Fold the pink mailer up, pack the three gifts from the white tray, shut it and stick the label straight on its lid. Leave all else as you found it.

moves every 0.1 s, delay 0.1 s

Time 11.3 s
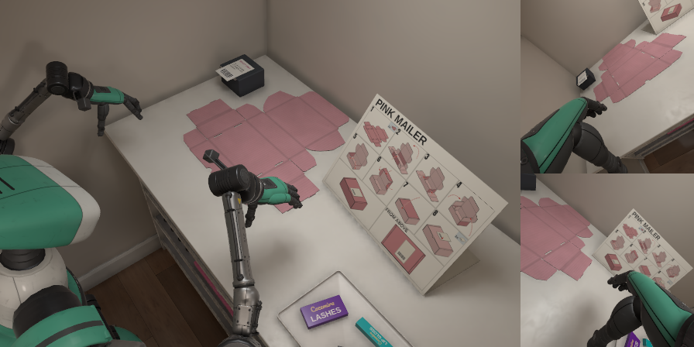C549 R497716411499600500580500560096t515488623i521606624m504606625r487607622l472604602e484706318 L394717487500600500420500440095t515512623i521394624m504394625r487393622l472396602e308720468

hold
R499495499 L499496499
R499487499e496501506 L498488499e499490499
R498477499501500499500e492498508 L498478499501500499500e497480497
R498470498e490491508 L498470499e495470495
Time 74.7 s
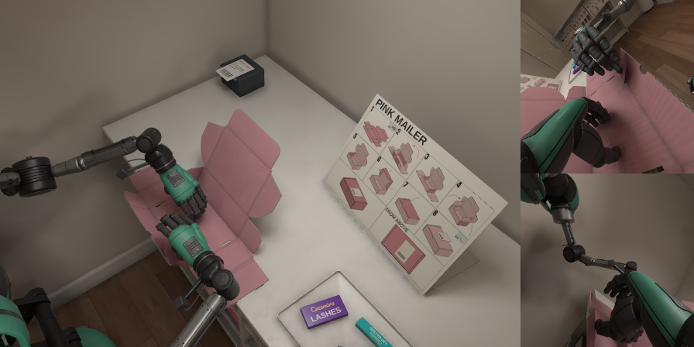C549 R435740408448562559459421546050t513515624i521579625m504580625r488581621l473583609e423740306 L441753437509599507436501577050t515486624i521421625m504420625r488420621l472418610e344726447

Li501494500
hold
Rt503499500
hold
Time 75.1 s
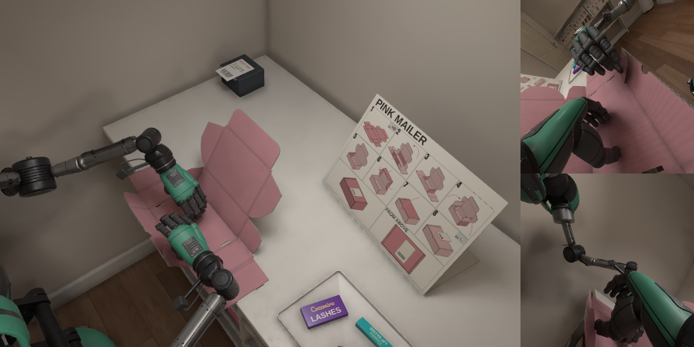C549 R434740408448562559459421546050t514515624i521579625m504580625r488581621l473583609e423740306 L441753437509599507436501577050t515486624i521420625m504420625r488420621l472418610e344726447

Rt503498500
hold
R503501501 Li501495501
R507500502500503501500
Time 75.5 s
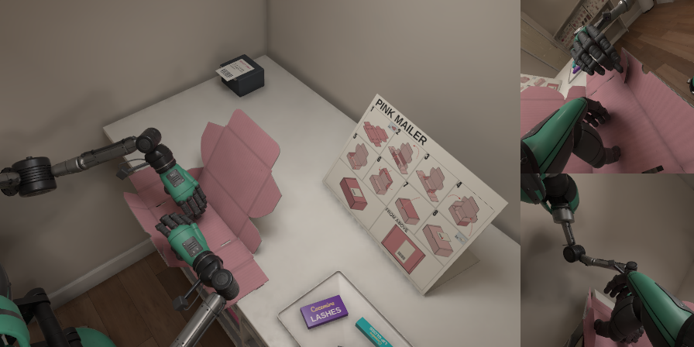C549 R435740408448562559459421546050t515515624i521579625m504580625r488581621l473583609e423740306 L441753437509599507436500577050t515486624i521420625m504420625r488420621l472418610e344726447

R514497502500506501500t502498500
R524494501500511500500e502497490
R531493498500516500500 Lt500498501
R534495492500519501500
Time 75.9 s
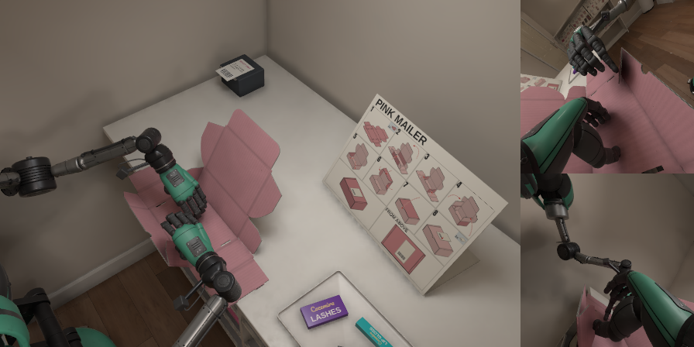C549 R441738409455562564464421550052t517513624i521579625m504580625r488581621l473583609e423739303 L441753437509599507436501577050t515486624i521420625m504420625r488420621l472418610e344726447

R534498485500518501500t499499500i500502500m500501500r500501500l500501500
R535498477501514501500t498499500
R535498471503510501500t498498500i500503500m500502500r500503500l500502500
R535497470503505504500
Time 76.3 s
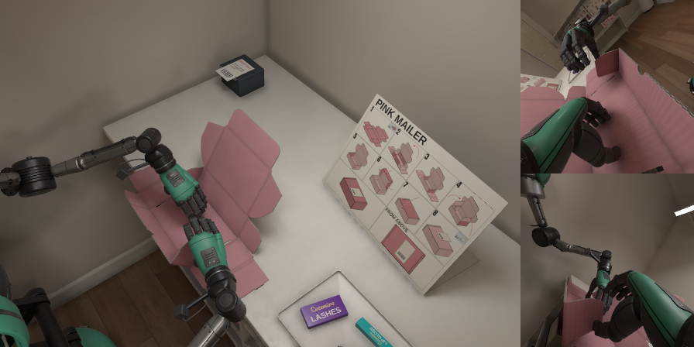C549 R454736403469561573477421556053t516512624i521581625m504581625r488581621l473584609e421739296 L441753437509599507436500577050t515486625i521421625m504420625r488420621l472418610e344726447

R535496474502502507500t499497500i500503500m500503500r500503500l500502500
R534497485499503510500e512490500
R531500495496505513500t500498500i500502500m500502500r500502500l500502500
R529503502493507515500 Lt500498500
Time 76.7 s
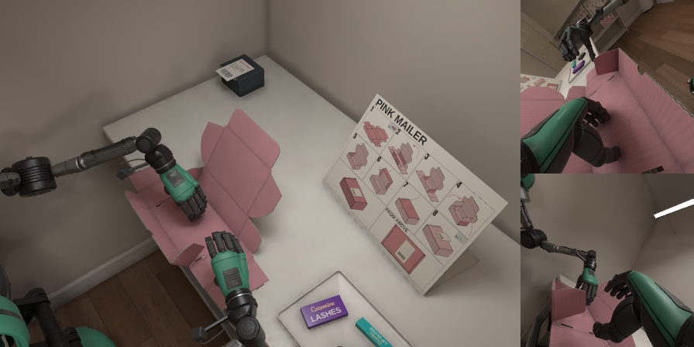C549 R467734392468556577487417555059t515510624i521584625m504584625r488584621l473586609e423737294 L441753437509599507436500577050t515486625i521421625m504420625r488420621l472418610e344726447

R528505504492508516500t500498500i500502500m500502500r500502500l500502500
R528505505492509516500
R528505506492509517500t500498500i500502500m500502500r500502500l500502500 Lt500499500
R528504506492509517500
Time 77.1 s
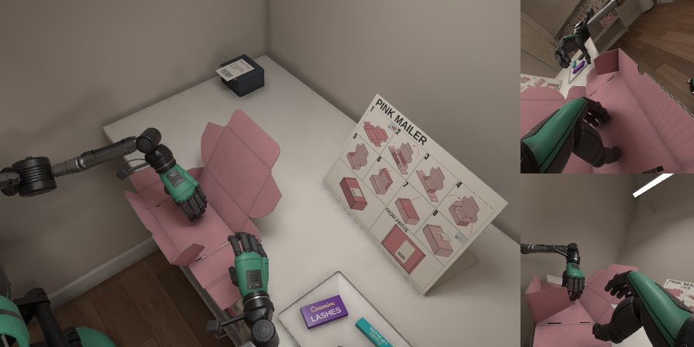C549 R478735392464556575511423563062t515508624i521586625m504586625r488586621l472589609e428734296 L441753437509599507436501577050t515486625i521421625m504420625r488420621l472418610e344726447

R528504505492510517500t500498500i500502500m500502500r500502500l500501500
R528504505492510516500
R528505505492509516500t500497500i500502500m500502500r500502500l500502499
R528505505492509516500m500502500l500502499
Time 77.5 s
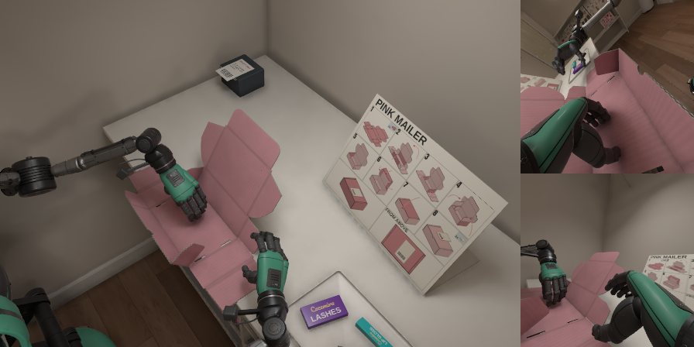C549 R490736394459555573539438568066t515506624i521588625m504588625r488588621l472590609e433729299 L441753437510599507436501577050t515486624i521421625m504420625r488420621l472418610e344726447

R528505505492509516500i500502500r500502500l500502499
R526505507493510516500l500501500
R525505510495510515500l500501500
R522507516498511515500
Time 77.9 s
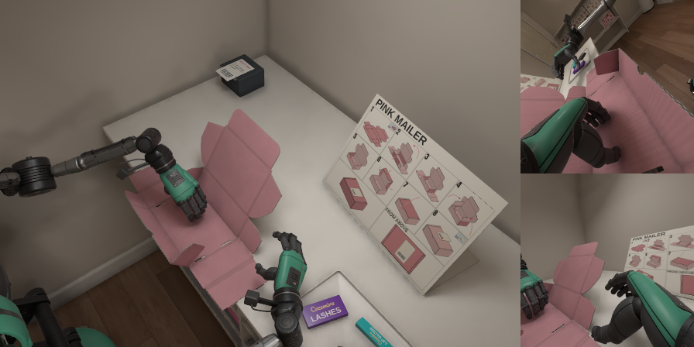C549 R499737396456553573558454568070t515504624i521589625m504589625r488590621l472592608e436726302 L441753437509599507436501577050t515486624i521421625m504420625r488420621l472418610e344726447

R520509521500512515500e503498512
R517510525502514514500e501501512
R515510527503514514500 Lt501498500i501494501
R511509529503513513500
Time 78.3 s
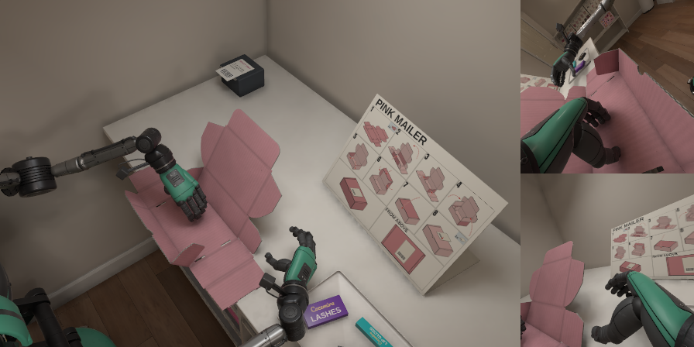C549 R507739403458544580576469557070t515504624i521590625m504589625r488590621l472592608e438725308 L441753437510599507436501577050t515486624i521421625m504420625r488420621l472418610e344726447

R506509529502512511500
R495506527502508508500
R484505522501502506500
R474505510500497505500 Li500493500
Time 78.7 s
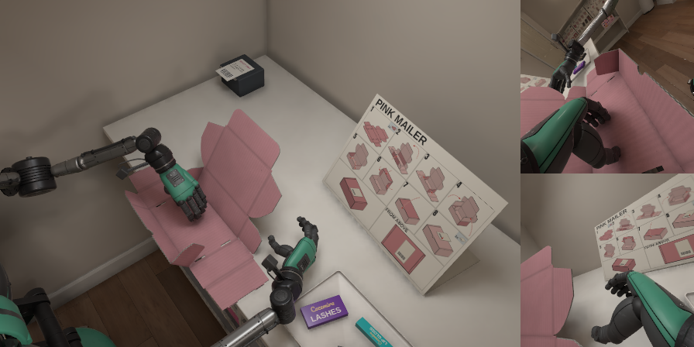C549 R508741414465534587588480543070t515504624i521590625m504589625r488590621l472592608e437727313 L441753437510599506436501577050t515486624i521421626m504420625r488420621l472418610e343726447

R470505498500493505500
R467505493500489505500
R466505495500485506500t500498500
R466505501499483506500t500497500 Lt501498501
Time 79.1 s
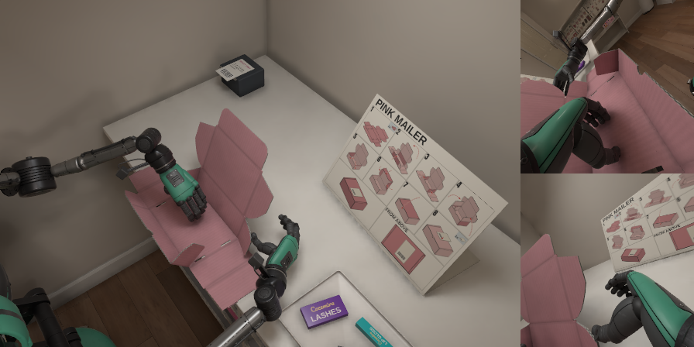C549 R494742415453531583584487553069t515506624i521590625m504589625r488590621l472592608e433730306 L441753437510599507436501577050t515486624i521421625m504420625r488420621l472418610e344726447

R468504506498482506500t500498500i500499500r500499500l500499500 Li501493501
R472504511497483505500
R478503513497486504500t500502500i500496500m500497500r500496500l500497501
R485503511498491503500t500505500i500497500m500499500l500497501 Lt501499501
